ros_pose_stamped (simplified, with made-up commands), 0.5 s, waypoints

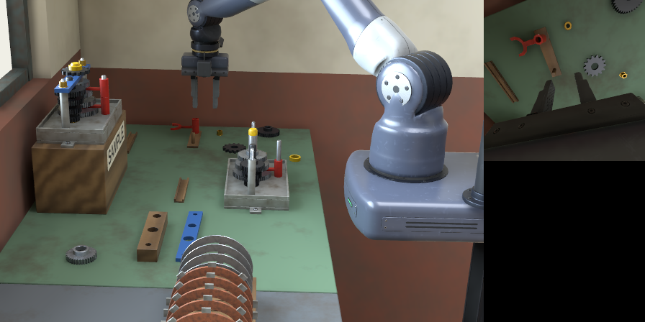R 482 -401 111, 0 0 -100, -100 1 0, 38. Camera 368 1437 669, 1 -93 -36, -100 -2 2
pose: {position: {x: 0.4817, y: -0.4011, z: 0.1108}, orientation: {x: 0.704, y: -0.710, z: 0.001, w: 0.000}}
gripper: {position: 0.0380}

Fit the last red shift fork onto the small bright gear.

pose: {position: {x: 0.5101, y: -0.4756, z: 0.0710}, orientation: {x: 0.704, y: -0.710, z: 0.004, w: 0.001}}
